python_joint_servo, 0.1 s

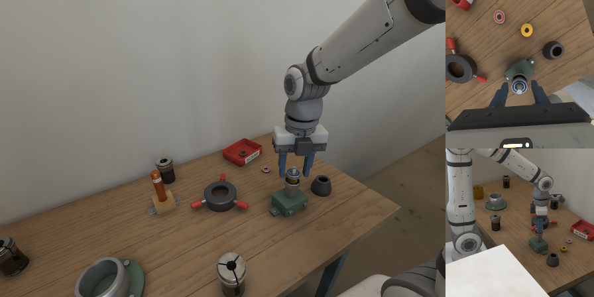R joints 5 -3 131 0 52 -161, 388 -28 124, -1 1 -100, -40 -91 0, 49. Torso joints 377. Base. Camera 67 271 468, 79 -28 -54, -38 -92 -7
arm.servo_j([0.089, -0.048, 2.293, 0.006, 0.905, -2.817])
arm.gripper.move(0.049)
torso.move(0.377)
base.move(0.000, 0.000, 0.000)

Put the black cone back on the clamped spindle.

arm.servo_j([0.089, -0.067, 2.276, 0.006, 0.942, -2.818])
